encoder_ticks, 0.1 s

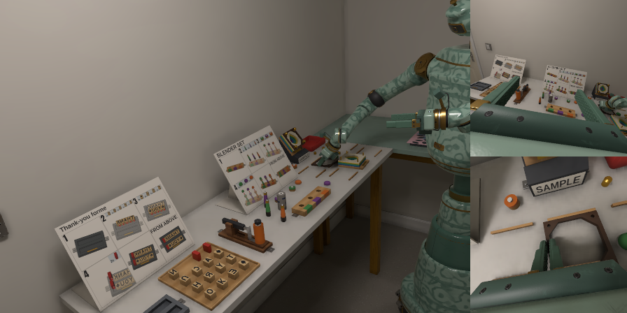R joints 34 53 -61 83 42 -75 -65, 472 -469 21, 37 -44 -82, -76 -65 0, 6. L joints 52 77 -56 136 14 -23 -108, 466 193 434, 79 -60 -7, -61 -79 -11, 110. Torso joints 470. Base. Camera 1123 1280 837, -11 -92 -37, -98 16 -12
2435,2651,1351,2992,2524,1193,1310,6,2638,2928,1412,3595,2204,1790,817,110,470,0,0,2048

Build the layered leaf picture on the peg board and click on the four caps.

2432,2654,1351,3000,2524,1189,1315,4,2638,2929,1412,3595,2204,1790,817,110,470,0,0,2048
